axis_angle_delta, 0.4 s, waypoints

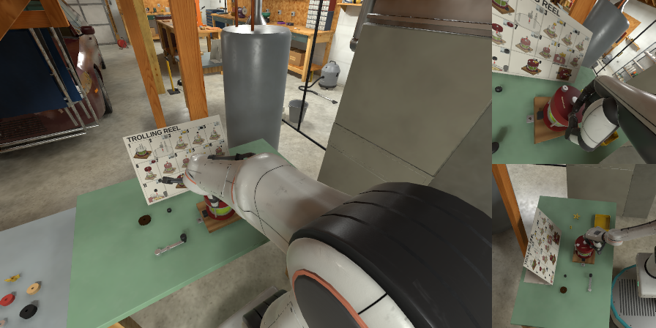R 494 -98 138, 3 -3 -100, 74 -67 4, 1, tips 24 50 154, 26 82 156, 9 62 99, -14 57 89, -30 56 80. Base. Camera 11 108 722, 64 -43 -63, -56 -83 0

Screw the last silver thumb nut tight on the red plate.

position: -0.2 0.1 0.0; rotation: 0.00 0.01 -1.00 40.2; gripper: 0.0; thumb: 0.1 0.8 -0.3; index: 0.1 -0.8 -0.4; middle: 0.0 0.0 -0.7; ring: -0.1 0.1 -0.7; little: 0.0 0.1 -0.4
base: 0.0 0.0 0.0
